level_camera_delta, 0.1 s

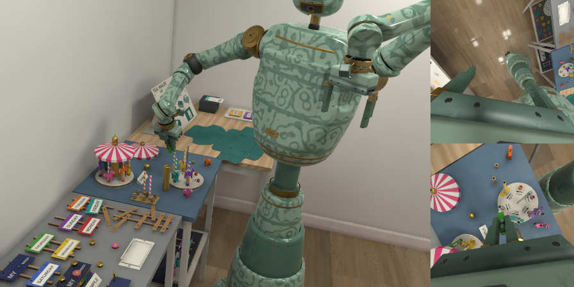R -106 778 1602, 17 93 33, 90 0 -44, 13. L 377 356 1021, 0 100 0, -65 0 76, 110. Base. Camera 948, 4 42 91, 99 -11 0

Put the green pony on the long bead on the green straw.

R502502494500487500496 L500500500 B500500500
